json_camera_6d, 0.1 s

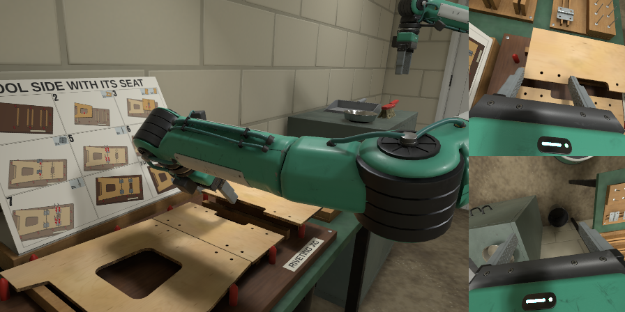R 579 -294 1169, -3 96 27, -59 20 -78, 110. L -40 76 724, 39 53 75, 80 20 -56, 79. Base. Camera 338, 4 -96 -27
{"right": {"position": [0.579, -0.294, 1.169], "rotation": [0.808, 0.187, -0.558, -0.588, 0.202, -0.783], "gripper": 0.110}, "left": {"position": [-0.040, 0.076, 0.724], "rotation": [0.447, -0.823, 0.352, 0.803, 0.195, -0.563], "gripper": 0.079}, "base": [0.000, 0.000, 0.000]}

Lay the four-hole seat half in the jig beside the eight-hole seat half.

{"right": {"position": [0.579, -0.294, 1.169], "rotation": [0.808, 0.187, -0.558, -0.588, 0.202, -0.783], "gripper": 0.110}, "left": {"position": [-0.057, 0.074, 0.728], "rotation": [0.460, -0.796, 0.392, 0.804, 0.186, -0.565], "gripper": 0.069}, "base": [0.000, 0.000, 0.000]}
